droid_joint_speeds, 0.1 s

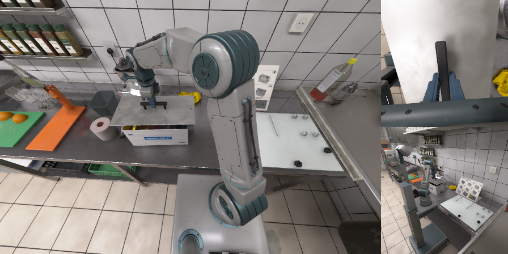R joints -30 26 18 89 -9 67 -45, 451 359 254, 0 0 -100, 100 7 0, 16. Torso joints 527. Base. Head 3 54. Camera -3 155 705, 58 3 -81, 5 -100 0

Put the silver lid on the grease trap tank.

[-0.01, 0.04, 0.00, 0.03, -0.01, -0.07, 0.01, 1.00, 0.000, 0.000, 0.000, 0.00, 0.00, 0.00]
